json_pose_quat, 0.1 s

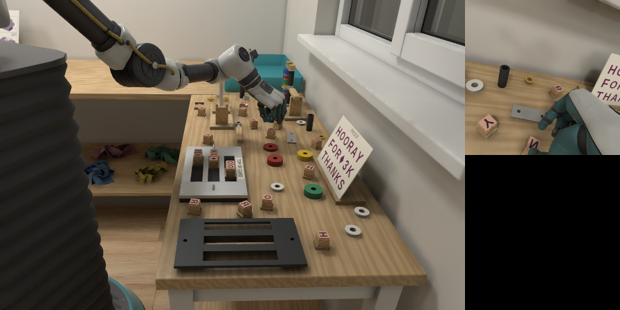R 585 -449 63, 25 2 -97, 9 -100 0, 15, tips 15 25 124, 15 68 126, 6 44 74, -10 41 66, -22 39 60. Base. Camera -384 -810 473, 79 41 -46, 47 -88 2
{"arm": {"position": [0.585, -0.449, 0.063], "rotation": [0.006, -0.991, -0.044, -0.128], "gripper": 0.015, "thumb": [0.015, 0.025, 0.124], "index": [0.015, 0.068, 0.126], "middle": [0.006, 0.044, 0.074], "ring": [-0.010, 0.041, 0.066], "little": [-0.022, 0.039, 0.060]}, "base": [0.000, 0.000, 0.000]}

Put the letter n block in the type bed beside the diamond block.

{"arm": {"position": [0.583, -0.450, 0.064], "gripper": 0.016, "index": [0.015, 0.068, 0.125], "ring": [-0.010, 0.041, 0.065]}}
